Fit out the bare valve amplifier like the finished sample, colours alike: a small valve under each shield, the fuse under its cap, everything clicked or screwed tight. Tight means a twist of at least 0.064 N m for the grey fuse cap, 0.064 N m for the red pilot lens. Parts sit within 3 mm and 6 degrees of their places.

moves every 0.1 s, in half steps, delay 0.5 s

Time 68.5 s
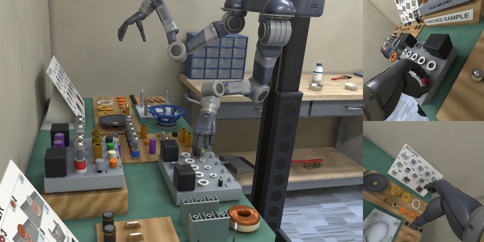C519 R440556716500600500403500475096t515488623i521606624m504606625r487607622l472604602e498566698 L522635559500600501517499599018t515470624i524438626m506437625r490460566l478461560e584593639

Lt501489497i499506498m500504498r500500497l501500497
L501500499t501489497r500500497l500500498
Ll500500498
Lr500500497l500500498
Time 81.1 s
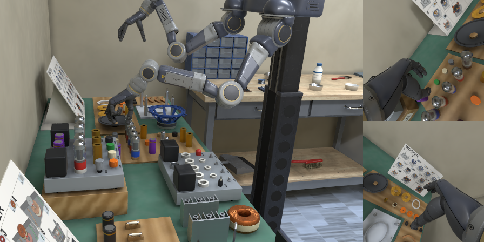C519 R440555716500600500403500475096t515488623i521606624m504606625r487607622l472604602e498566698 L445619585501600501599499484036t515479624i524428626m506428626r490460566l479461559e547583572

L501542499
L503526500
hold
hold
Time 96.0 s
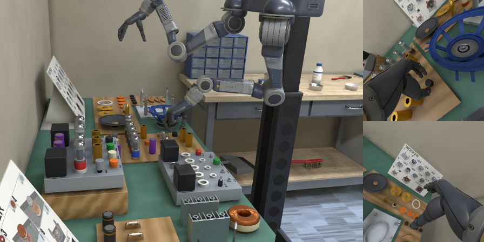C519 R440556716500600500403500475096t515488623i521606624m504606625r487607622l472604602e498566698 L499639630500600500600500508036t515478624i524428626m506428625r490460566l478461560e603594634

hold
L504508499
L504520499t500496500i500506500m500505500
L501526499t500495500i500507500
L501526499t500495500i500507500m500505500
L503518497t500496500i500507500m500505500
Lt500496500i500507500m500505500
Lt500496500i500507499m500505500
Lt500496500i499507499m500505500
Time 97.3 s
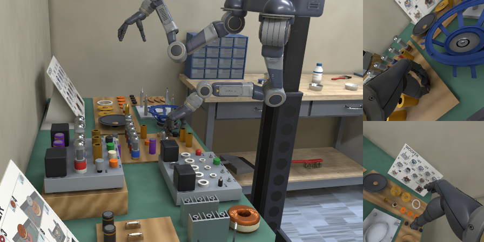C519 R440556716500600500403500475096t515488623i521606624m504606625r487607622l472604602e498566698 L499645630500600500600500508020t515472624i524438626m506436626r490460566l478461560e603594633

Lt501487497i499506498m500504498r500500497e499514469
Lt501489497m500505498r500500497l501500498e498516459
L503482497i498507498r500500497l500500498
L504460496r500500497l500500498
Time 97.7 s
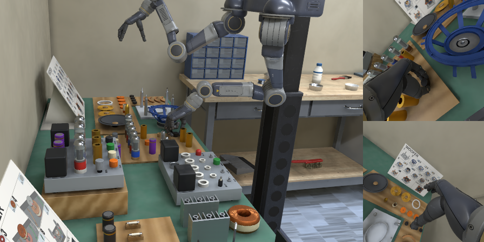C519 R440556716500600500403500475096t515488623i521606624m504606625r487607622l472604602e498566698 L499645630500600500600500508018t515473625i524441626m506439626r490460566l478461559e603594633

L511438482500496500500
L519424464500492500500r500499497l500499498
L528430442500490500500l500499498
L536450424500486500500t502487496i498508497m499506497l500499498
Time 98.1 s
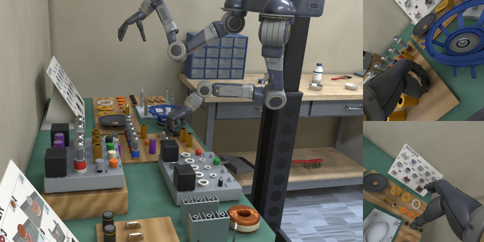C519 R440555716500600500403500475096t515488623i521606624m504606625r487607622l472604602e498566698 L499645630500600500600500508015t515470624i525441626m506438625r490460562l479460556e603597627

L542470413500482500500t502485496i498509497m499507497r499499498l500499498e520496495
L545486407500482500500t502484495e523500487
L546494404499482499500l500499499e519498491
L546500404499480499500t501486496m500506498r500498499e514496495
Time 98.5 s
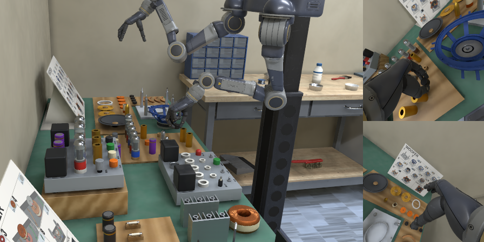C519 R440556716500600500403500475096t515488623i521606624m504606625r487607622l472604602e498566698 L501633626500600500599500511016t515470624i524441626m506438625r490460559l479460554e604596627

L544502406500480500500t501490497i499507497m500505498e512498492
L543500404500482500500e505502490
L544500403499482499500e499504490
L546502404499480499500t502487497
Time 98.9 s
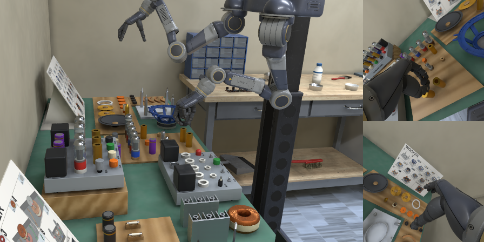C519 R440556716500600500403500475096t515488623i521606624m504606625r487607622l472604602e498566698 L509625608499600500597501523015t515470624i524441626m506439625r490458556l478459551e609595627

L543502410500480500500t502485496i498507498m500506498
L538502417500482500500t501489497i498506498m500504498
L535506428499486499500
L530510441499488499500
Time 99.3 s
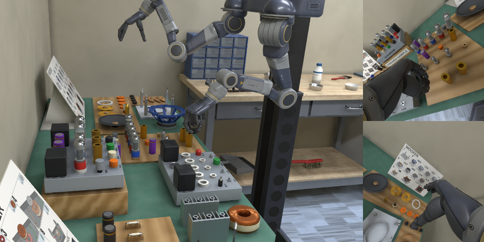C519 R440555716500600500403500475096t515488623i521606624m504606625r487607622l472604602e498566698 L519625587499600500593500537015t515470624i524442625m506439625r490457556l478458551e612595626

L525514453500490500500m500505499
L519518464500492500500
L511514479
L505504493
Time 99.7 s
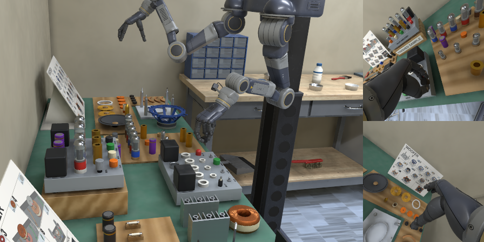C519 R440555716500600500403500475096t515488623i521606624m504606625r487607622l472604602e498566698 L528625567500600500587500550015t515470624i524441625m506438625r490457556l478458551e608596626

hold
hold
hold
hold
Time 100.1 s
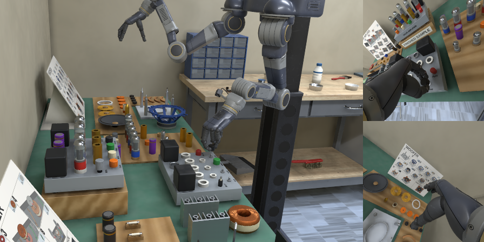C519 R440555715500600500403500475096t515488623i521606624m504606625r487607622l472604602e498566698 L533629556500600501583499556015t514470624i524441625m506438625r490457556l478458551e605597625

hold
L501500501
hold
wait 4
L500502500498500504500t502487496i499508497m500506497
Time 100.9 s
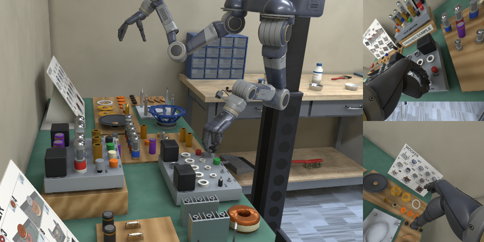C519 R440555715500600500403500475096t515488623i521606624m504606625r487607622l472604602e498566698 L533629556500600500583500556015t514470624i524441625m506438625r490457556l478458551e605597625

L500506500497500508500t502486496
L503512500
L501516501
L500516500i498507498
L501516499t501490497i499506498m500505498
L503510500500502500500t500496499i500502499m500502499
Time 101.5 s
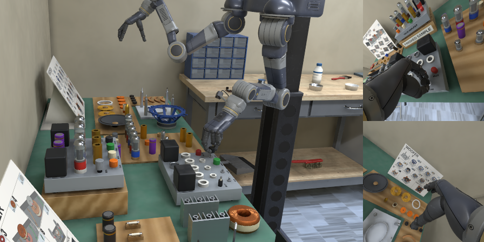C519 R440555715500600500403500475096t515488623i521606624m504606625r487607622l472604602e498566698 L533630556498600499583502556015t514470624i524441625m506439625r490457556l478458551e605597626

Lt500501500i500499500m500499500
Lt500502500i500498500m500498500
L501498499500498500500t500503500i500497500m500497500
L501484499t500504500i500496500m500496500
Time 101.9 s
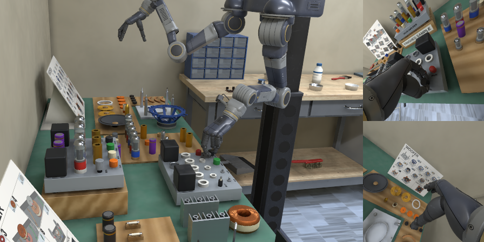C519 R440555716500600500403500475096t515488623i521606624m504606625r487607622l472604602e498566698 L532633556497600499583503556015t514470624i524441625m506439625r490457556l478458551e606596627

L501472499t501506500i500490500m500493500r500502504l501502502
L501476499502500496500t501503500i499492500m500495500l500501503
L503484497503500494500r500502507l501502506
L503492497502500496500r500500504l500501504
